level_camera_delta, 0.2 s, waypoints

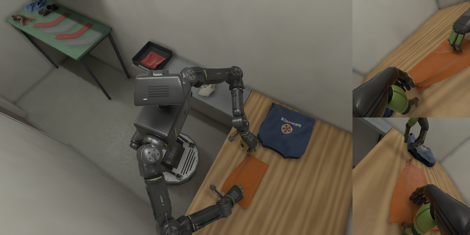R 278 1152 51, 7 100 5, 80 -9 59, 56, tips 15 11 124, 21 83 125, 4 82 125, -13 83 122, -28 85 109. L 384 1073 294, 5 100 -8, -75 9 66, 25, tips 15 -27 124, 21 -67 125, 4 -67 125, -12 -67 122, -28 -68 109. Base. Camera 1170, -4 90 43, 100 4 0

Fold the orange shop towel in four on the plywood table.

R501502501500500500510t500495500i500505500m500505500r500505500l500504500 L500500500500500500499t500501500i500500500m500500500r500500500l500500500
